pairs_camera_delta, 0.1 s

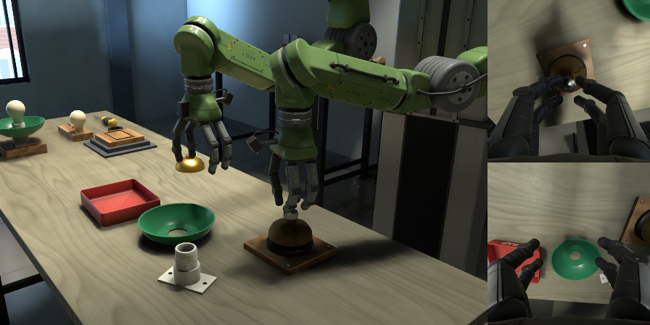R -91 -6 1038, 1 94 33, 72 23 -66, 89, tips 18 -52 146, 18 53 147, -18 53 147, -18 -53 147. L 91 73 907, 1 94 33, -36 -31 88, 17, tips 18 17 147, 18 -16 146, -18 -17 146, -18 17 146. Base. Camera 480, 0 -94 -33

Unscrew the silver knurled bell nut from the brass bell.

R: position x=+0 y=+0 z=+0 rotation rx=+0.0 ry=+0.0 rz=+0.1 grip=+1 thumb thumb_x=+0 thumb_y=+0 thumb_z=+0 index index_x=+0 index_y=+0 index_z=+0 middle middle_x=+0 middle_y=+0 middle_z=+0 ring ring_x=+0 ring_y=+0 ring_z=+0 | L: position x=-1 y=+12 z=+3 rotation rx=+0.0 ry=+7.8 rz=+2.6 thumb thumb_x=+0 thumb_y=+0 thumb_z=+0 index index_x=+0 index_y=+0 index_z=+0 middle middle_x=+0 middle_y=+0 middle_z=+0 ring ring_x=+0 ring_y=+0 ring_z=+0 | base forward=+0 left=+0 turn_left=+0.0
